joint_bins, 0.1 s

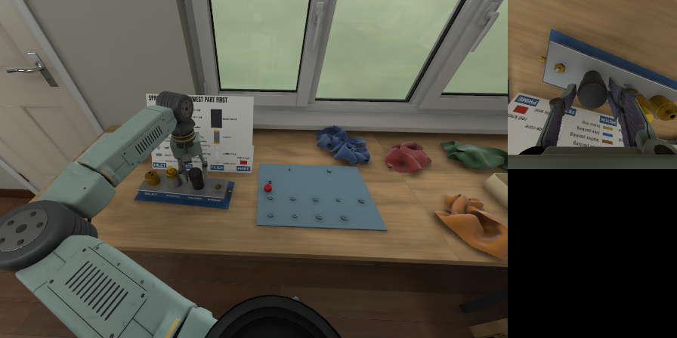R joints -83 94 83 92 85 97 143, 665 322 835, 0 0 -100, -45 89 0, 54. Torso joints 587. Base. Camera 236 18 1321, 70 16 -69, 22 -98 0

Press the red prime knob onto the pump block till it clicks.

128 128 128 128 128 128 128 115 128 128 128 128
